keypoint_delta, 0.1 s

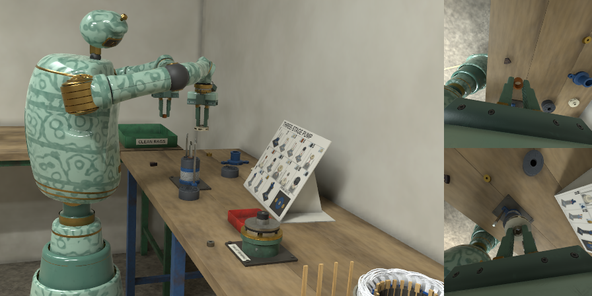R -61 326 2002, 1 100 -1, 98 -1 -21, 18. L -233 335 2263, 0 100 0, 95 0 32, 19. Base. Camera 1412, 1 20 98, 100 -5 0

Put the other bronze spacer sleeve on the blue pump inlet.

R493499499507501498493501501 L500500500483500494518500506 B500500500
